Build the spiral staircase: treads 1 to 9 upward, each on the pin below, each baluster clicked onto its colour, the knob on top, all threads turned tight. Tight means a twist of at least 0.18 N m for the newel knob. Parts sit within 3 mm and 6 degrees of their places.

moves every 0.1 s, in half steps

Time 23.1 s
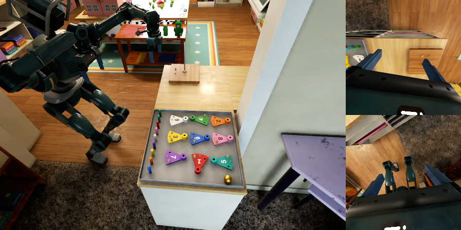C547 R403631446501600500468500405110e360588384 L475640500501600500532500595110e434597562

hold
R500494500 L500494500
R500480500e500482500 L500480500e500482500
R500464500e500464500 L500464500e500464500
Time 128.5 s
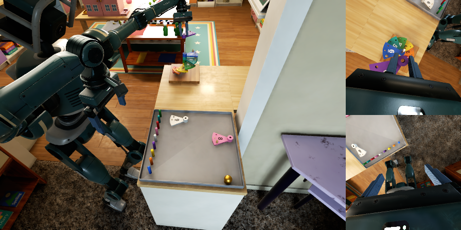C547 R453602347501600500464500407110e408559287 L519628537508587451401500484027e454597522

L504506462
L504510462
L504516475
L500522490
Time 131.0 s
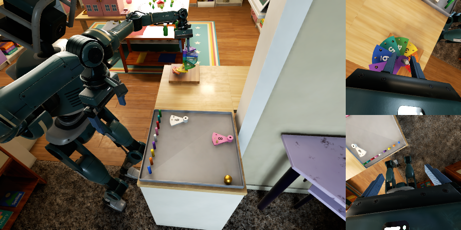C547 R453602347501600500464500407110e408559287 L520651530508587451401500484040e447599525

hold
hold
hold
L499486506
L498470514502500499506
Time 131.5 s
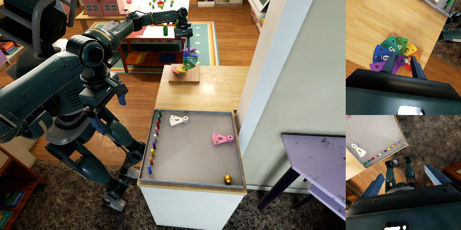C547 R453602347501600500464500407110e408559287 L519649530508587451401500484041e447599525

L497458532
L495454546500498500504
L496458535498496501500
L501466512498492501500
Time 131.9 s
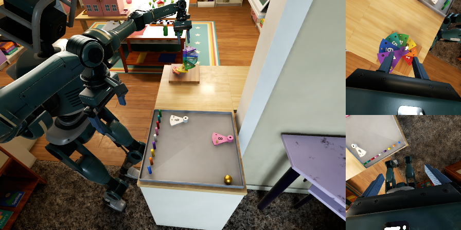C547 R453602347501600500464500407110e408559287 L519640538509586450402500481050e451599524

L512478469499484498500
L519490429497476500500
L523498403496470498500
L526500394494468499503
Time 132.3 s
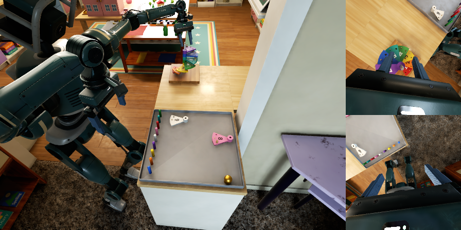C547 R453602347501600500464500407110e408559287 L523638522519585452407500464050e442599527

L525500389494468499500
L525502389496470498500
L526504391495470496500e486504505
L527506393495468496500e497504502
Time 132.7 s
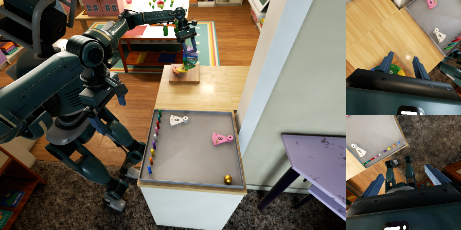C547 R453602347501600500464500407110e408559287 L529638499531583455417500444053e437599529

L527510395495468496500e507502500
L525516397495470496503e518498497
L527524398495470496500e528498494
L526530401496468498500e537500490
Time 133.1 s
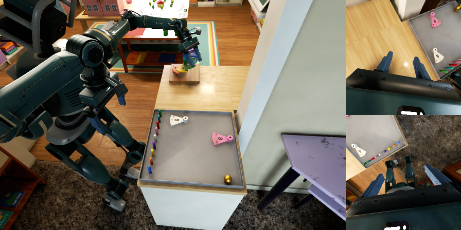C547 R453602347501600500464500407110e408559287 L535642477543581460432500427056e440599528

L525536402498468497500
L526538404496468495500
L526538404496468495500
L527538405496468495500
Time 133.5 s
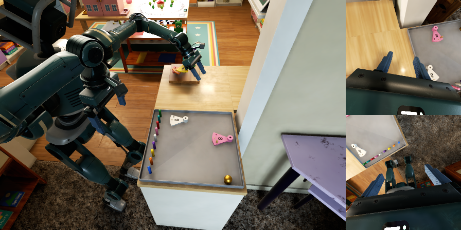C547 R453602347501600500464500407110e408559287 L540650456553579470450500413056e452600523

L527538405498468497500
L525538407498468497503e588516440
L527538405498468494500e588518430
L527538405498468494500e586520418
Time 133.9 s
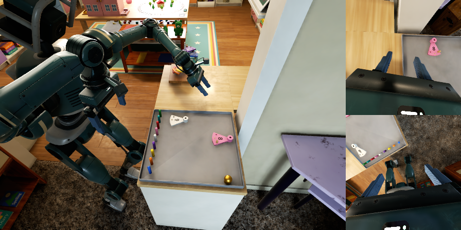C547 R453602347501600500464500407110e408559287 L546658436561577481471500404059e470603511

L525538407499470496500
L524538405499470496500
L524538405501468494500
L526538404500468493500
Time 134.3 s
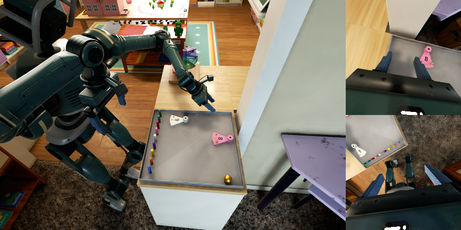C547 R453602347501600500464500407110e408559287 L550666418566575494491500400059e486610489

L526538404498470494500
L524538405499470496503e532530372
L523536406501470494500e522526362
L524534408501472494500
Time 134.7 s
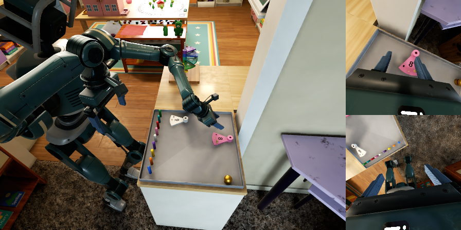C547 R453602347501600500464500407110e408559287 L556675395568572511516500401062e494617461

L520530423502476496500
L515524439500482497500
L510516460500488497500
L508510477499492498500
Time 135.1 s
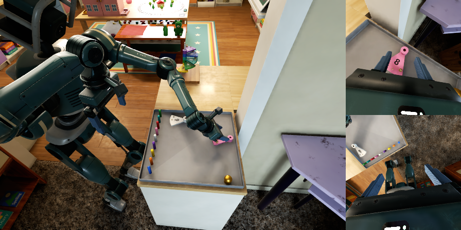C547 R453602347501600500464500407110e408559287 L559679383568571520528500404062e492622439

L504504489
hold
hold
hold
hold
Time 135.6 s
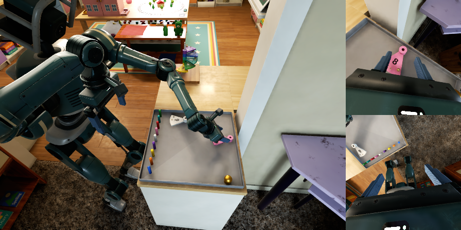C547 R453602347501600500464500407110e408559287 L559680382568571520529500404062e491622437

L510510503500500500493
L522520506500500500483
L533532511
L536536511500502500490
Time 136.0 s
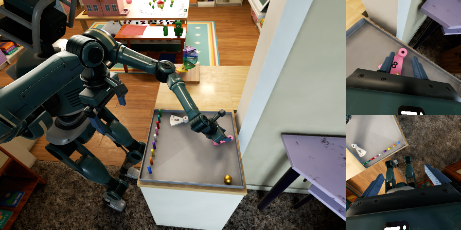C547 R453602347501600500464500407110e408559287 L564684383568571520529500404045e490624435

L534534509
L529528509
L520520507
L512512503
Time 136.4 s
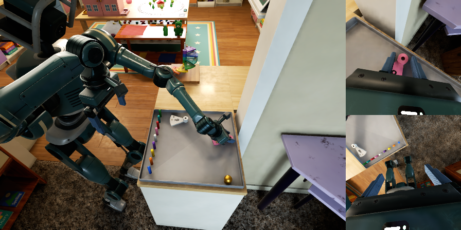C547 R453602347501600500464500407110e408559287 L570690386568571520529500404041e488626430

L506506501
hold
hold
L500498500500500500460
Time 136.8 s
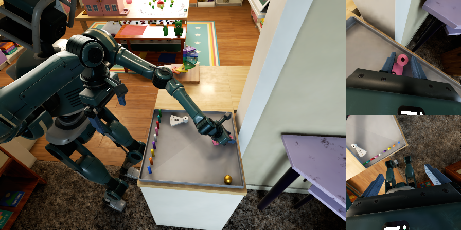C547 R453602347501600500464500407110e408559287 L570691386568571520528500404041e487627429

hold
hold
hold
hold
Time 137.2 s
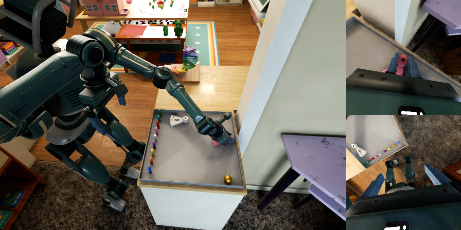C547 R453602347501600500464500407110e408559287 L570690386568571520528500404025e487627429

hold
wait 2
L500482500
L500460500
L501436502e521460529
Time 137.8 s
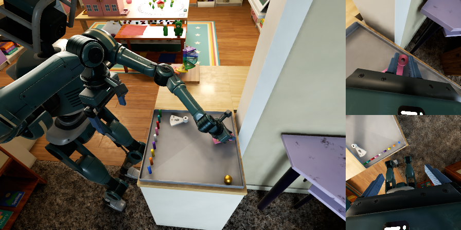C547 R453602347501600500464500407110e408559287 L570685386568571520528500404025e489625431

L499422508501502502500
L492420526501506502500
L485430546500512500500
L477442569500518500500
